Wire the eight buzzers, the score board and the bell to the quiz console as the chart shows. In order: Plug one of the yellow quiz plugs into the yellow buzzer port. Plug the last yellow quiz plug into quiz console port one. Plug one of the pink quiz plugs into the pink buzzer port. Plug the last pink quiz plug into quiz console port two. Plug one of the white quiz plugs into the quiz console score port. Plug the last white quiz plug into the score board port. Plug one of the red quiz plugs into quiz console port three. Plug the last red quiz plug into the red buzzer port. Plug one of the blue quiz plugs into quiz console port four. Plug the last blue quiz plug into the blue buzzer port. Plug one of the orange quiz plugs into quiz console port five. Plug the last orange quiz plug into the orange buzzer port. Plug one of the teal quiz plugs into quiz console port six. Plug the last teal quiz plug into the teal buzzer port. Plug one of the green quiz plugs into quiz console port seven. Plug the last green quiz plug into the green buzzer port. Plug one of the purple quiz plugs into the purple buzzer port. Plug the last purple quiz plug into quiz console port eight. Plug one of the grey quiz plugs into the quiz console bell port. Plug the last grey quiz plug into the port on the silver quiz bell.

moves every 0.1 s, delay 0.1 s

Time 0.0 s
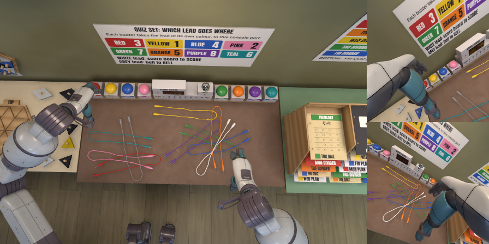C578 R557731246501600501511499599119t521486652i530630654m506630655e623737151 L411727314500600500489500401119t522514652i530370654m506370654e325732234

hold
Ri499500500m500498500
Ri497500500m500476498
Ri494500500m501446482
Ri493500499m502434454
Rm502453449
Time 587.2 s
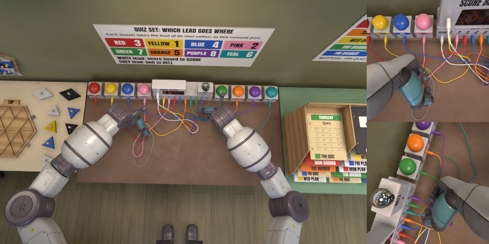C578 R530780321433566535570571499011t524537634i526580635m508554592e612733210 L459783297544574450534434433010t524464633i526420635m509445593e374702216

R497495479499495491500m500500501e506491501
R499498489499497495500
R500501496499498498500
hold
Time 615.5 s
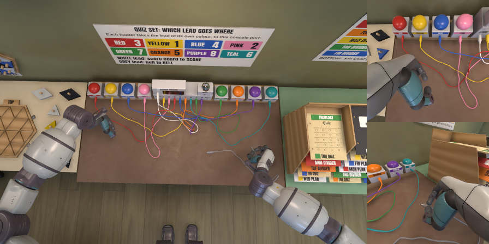C578 R595788273476590537587503549000t526544633i528569636m509556579e662699164 L420777295545576452536436432010t524464633i526420635m509445593e356697200

R473492526495505509500 L535497507507492501500
R467492532494506512500e483501536 L544498508509490501500
R462490537493506514500e479499541 L550500509511489501500
R461490537493507514500t501506498i501494497e477500540 L551502509511489501500e511501512
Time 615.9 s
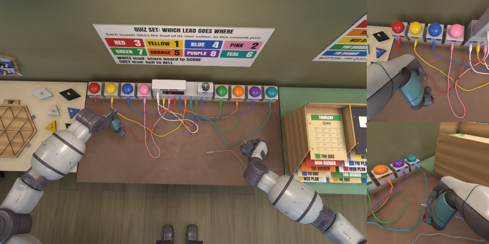C578 R581785286464588532589522541000t526544633i528569636m509556579e655700178 L438777299549581469546445430010t524464633i526420635m509445593e358698202

R460491537494507514500t501507497e476503539 L551505510511488501500e515502515
R460493536494507514500t501508497i501493496e475505536 L552508510511488502500e519505518
R460497535495507514500t500509496i501492495e474507534 L550512508511489502500e522509519
R459498535495507515500t501510496i502491495e473508532 L547512508510490502500
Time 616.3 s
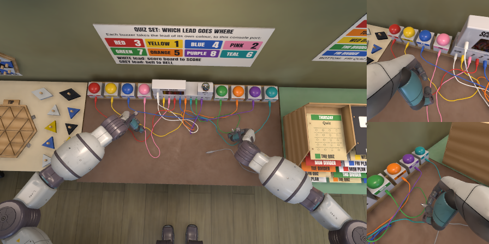C578 R566782298451583529586540531000t526544633i527569636m509556579e645701193 L456780304550585486557455431010t524464633i526420635m509445593e366699209

R458502534496507515500e471511531 L536510506508492502500
R457505533496507515500e470513529 L525508504506495501500
R458507531497507514500e470515526 L512504502503497501500
R461509530497506514500e471516523
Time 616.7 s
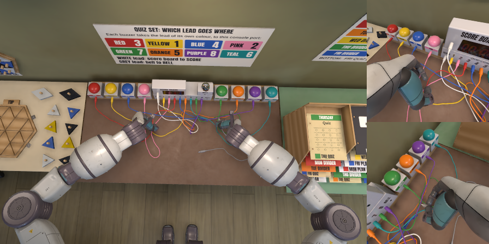C578 R546784313437572529577561518000t526544633i528569636m509556579e633706205 L468783306549587498564463433010t524464633i526420635m509445593e372702214

R469513528498505512500e474517519
R478518525499505510500e477517515
R489519520500503506500
R497518514500502504500
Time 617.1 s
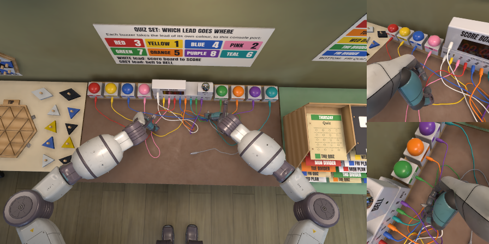C578 R538790322430564531570570513000t526544633i528569636m509556579e623713211 L467783306549587498564463433010t524464633i526420635m509445593e372702215

R501512507
Rt499509495i501489494
Rt499507497i500492496 L500500500
Rt499504498i500494497
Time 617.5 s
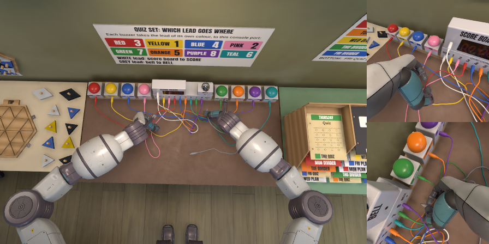C578 R538792324429563531569571512000t525544633i527569636m509556579e621715212 L468783306549587498564463433010t524464633i526420635m509445593e373702215

Ri501494497
hold
Rt500505498
R500500502500501497500
R500499504500503494500
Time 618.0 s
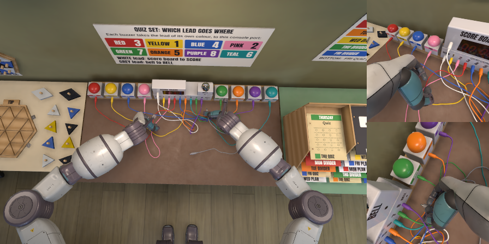C578 R538793324430564532570570512000t525544634i527569636m509556579e621715212 L468783306549587498564463433010t524464633i526420635m509445593e373702215

R499498507501504492500
R499499508501504491500
R499499508500504490500
R499499507499504490500
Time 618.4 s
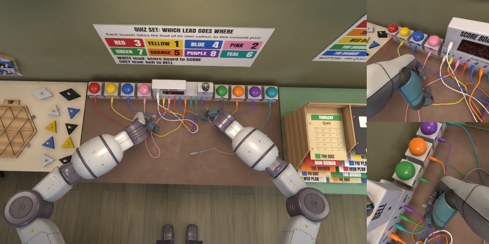C578 R538792327438570535577563509000t525544634i527569636m509556579e616713216 L468783306549587498564463433010t524464633i526420635m509445593e373702215

R499499508499504490500t500506497i501493496
R499500508499504490500t500505498i501494497e481492514
R498499507499504490500t500506497i501493496e480492514
R498499507499505490500t500507497i501492496e479493513
